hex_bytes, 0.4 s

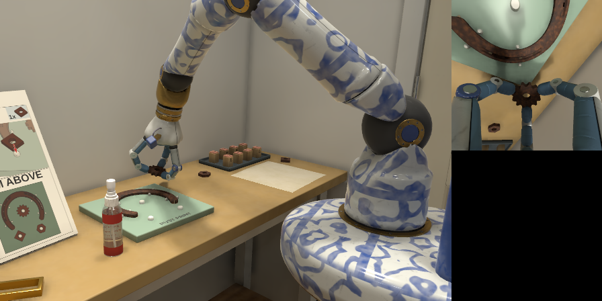R -160 334 1010, -21 97 13, -73 -25 64, 40, tips 0 -29 132, 24 14 132, -24 14 132. Base. Camera 383, 1 26 97, 100 -3 0

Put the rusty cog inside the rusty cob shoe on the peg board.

B6A5C27C895C831655D33800800800800800800800800800800800800
